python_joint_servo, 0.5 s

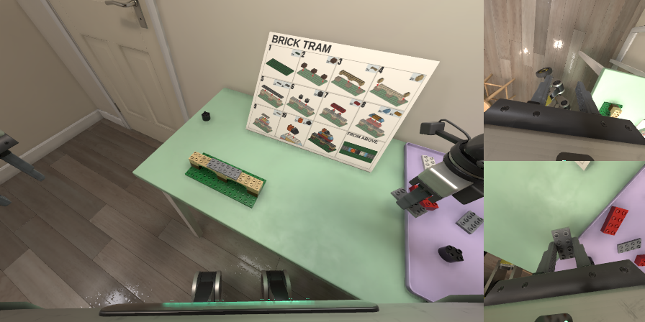R joints 70 96 -81 131 -96 81 14, 280 -371 94, 0 0 -100, 36 -93 0, 31. L joints 67 101 -62 128 97 -91 89, 280 399 171, 0 0 -100, 88 -48 0, 46. Torso joints 352. Base. Head -1 53. Camera 114 -1 457, 61 -1 -80, -1 -100 0
right.servo_j([1.220, 1.679, -1.414, 2.291, -1.670, 1.407, 0.252])
right.gripper.move(0.031)
left.servo_j([1.173, 1.769, -1.087, 2.241, 1.685, -1.593, 1.561])
left.gripper.move(0.046)
torso.move(0.352)
base.move(0.000, 0.000, 0.000)
head.move(-0.013, 0.920)

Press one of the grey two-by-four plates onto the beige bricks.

right.servo_j([1.287, 1.224, -1.444, 2.312, -1.736, 1.530, 0.470])
right.gripper.move(0.000)
left.servo_j([1.167, 1.770, -1.097, 2.242, 1.677, -1.579, 1.560])
torso.move(0.356)
